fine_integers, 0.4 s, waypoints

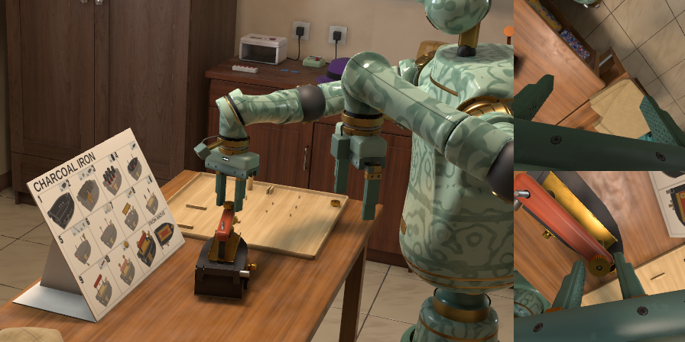R 532 -18 944, 1 1 -100, 82 -58 0, 37. L 315 363 1117, -1 -1 -100, -30 96 -1, 110. Base. Camera 499 1715 1635, -1 -94 -33, -100 -1 6
53191,-1780,94380,-27885,-14422,-193,3713,31468,36305,111693,4696,-30999,129,11000,0,0,0

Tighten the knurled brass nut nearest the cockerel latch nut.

53165,-1775,94382,-27669,-14776,-170,1213,31454,36280,111706,4696,-31000,126,11000,12,3,-4
